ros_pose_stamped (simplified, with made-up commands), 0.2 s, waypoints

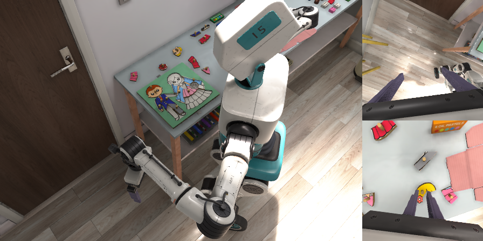R 150 -565 48, 0 0 -100, -90 -44 0, 27. L 349 404 267, 0 0 -100, 0 -100 0, 128. Base. Camera 84 754 1304, 17 -52 -84, -96 -28 -2
right_pose: {position: {x: 0.1497, y: -0.5655, z: 0.0481}, orientation: {x: -0.849, y: 0.528, z: -0.002, w: 0.001}}
right_gripper: {position: 0.0269}
left_pose: {position: {x: 0.3490, y: 0.4044, z: 0.2665}, orientation: {x: 1.000, y: 0.000, z: 0.000, w: 0.000}}
left_gripper: {position: 0.1280}
base: {forward: 0.0000, left: 0.0000, turn_left: 0.000}

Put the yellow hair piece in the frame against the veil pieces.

right_pose: {position: {x: 0.1497, y: -0.5655, z: 0.0421}, orientation: {x: -0.849, y: 0.528, z: -0.002, w: 0.000}}
